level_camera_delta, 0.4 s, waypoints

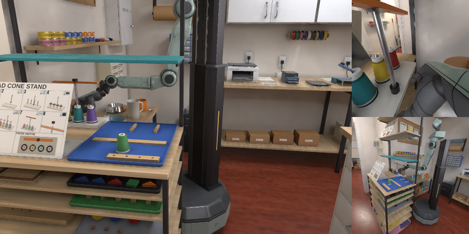R -527 452 1428, -9 78 -62, -99 0 13, 60, tips 20 2 149, 20 110 150, 8 52 90, -13 48 80. Base. Camera 1327, 0 31 95, 100 0 0

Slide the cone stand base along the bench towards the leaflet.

R499481497491500501476t500517500i500483500m501500500r500500500 B500500499
